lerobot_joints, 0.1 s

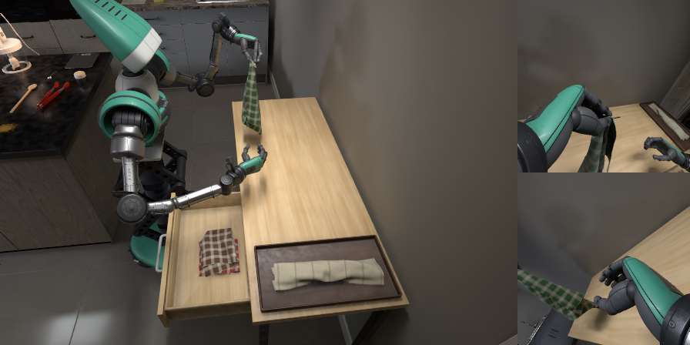R joints -8 57 -8 113 151 -24 -10, 453 -169 1044, 9 100 0, 100 -9 -1, 30, tips 15 25 124, 21 70 126, 4 69 125, -13 70 122, -27 71 109. L joints 52 18 -4 119 54 -94 54, 488 88 1290, 12 -76 -64, -98 1 -19, 0, tips 15 -38 124, 23 -50 126, 4 -48 125, -13 -47 122, -28 -49 110. Torso joints 317. Base. Camera 354 -1139 1863, 9 71 -70, 99 -12 0
{"right_j1.pos": -7.8, "right_j2.pos": 56.8, "right_j3.pos": -8.4, "right_j4.pos": 113.1, "right_j5.pos": 151.1, "right_j6.pos": -24.3, "right_j7.pos": -9.8, "right_grip.pos": 31, "right_thumb_x.pos": 14.8, "right_thumb_y.pos": 24.5, "right_thumb_z.pos": 124.3, "right_index_x.pos": 20.8, "right_index_y.pos": 69.6, "right_index_z.pos": 125.7, "right_middle_x.pos": 3.8, "right_middle_y.pos": 69.2, "right_middle_z.pos": 125.1, "right_ring_x.pos": -12.6, "right_ring_y.pos": 69.8, "right_ring_z.pos": 121.9, "right_little_x.pos": -27.3, "right_little_y.pos": 71.4, "right_little_z.pos": 109.5, "left_j1.pos": 52.3, "left_j2.pos": 18.0, "left_j3.pos": -4.3, "left_j4.pos": 118.8, "left_j5.pos": 54.2, "left_j6.pos": -94.2, "left_j7.pos": 54.0, "left_grip.pos": 0, "left_thumb_x.pos": 15.0, "left_thumb_y.pos": -37.9, "left_thumb_z.pos": 124.3, "left_index_x.pos": 22.8, "left_index_y.pos": -49.6, "left_index_z.pos": 125.5, "left_middle_x.pos": 3.6, "left_middle_y.pos": -47.8, "left_middle_z.pos": 125.0, "left_ring_x.pos": -12.9, "left_ring_y.pos": -46.7, "left_ring_z.pos": 121.8, "left_little_x.pos": -27.9, "left_little_y.pos": -49.0, "left_little_z.pos": 109.5, "t1.pos": 316.6, "forward.pos": 0.0, "left.pos": 0.0, "turn_left.pos": 0.0}

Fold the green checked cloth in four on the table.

{"right_j1.pos": -6.6, "right_j2.pos": 56.0, "right_j3.pos": -9.6, "right_j4.pos": 112.9, "right_j5.pos": 149.7, "right_j6.pos": -23.4, "right_j7.pos": -8.9, "right_grip.pos": 24, "right_thumb_x.pos": 15.4, "right_thumb_y.pos": 28.0, "right_thumb_z.pos": 123.8, "right_index_x.pos": 20.8, "right_index_y.pos": 66.6, "right_index_z.pos": 125.2, "right_middle_x.pos": 3.8, "right_middle_y.pos": 67.7, "right_middle_z.pos": 125.1, "right_ring_x.pos": -12.6, "right_ring_y.pos": 66.8, "right_ring_z.pos": 121.9, "right_little_x.pos": -27.3, "right_little_y.pos": 68.4, "right_little_z.pos": 109.5, "left_j1.pos": 51.6, "left_j2.pos": 18.0, "left_j3.pos": -5.3, "left_j4.pos": 120.5, "left_j5.pos": 50.3, "left_j6.pos": -93.8, "left_j7.pos": 57.6, "left_grip.pos": 0, "left_thumb_x.pos": 18.1, "left_thumb_y.pos": -63.3, "left_thumb_z.pos": 112.6, "left_index_x.pos": 18.9, "left_index_y.pos": -34.2, "left_index_z.pos": 119.0, "left_middle_x.pos": 4.9, "left_middle_y.pos": -42.1, "left_middle_z.pos": 121.9, "left_ring_x.pos": -12.9, "left_ring_y.pos": -46.6, "left_ring_z.pos": 121.7, "left_little_x.pos": -27.9, "left_little_y.pos": -49.0, "left_little_z.pos": 109.5, "t1.pos": 317.0, "forward.pos": -0.2, "left.pos": 0.0, "turn_left.pos": 0.0}
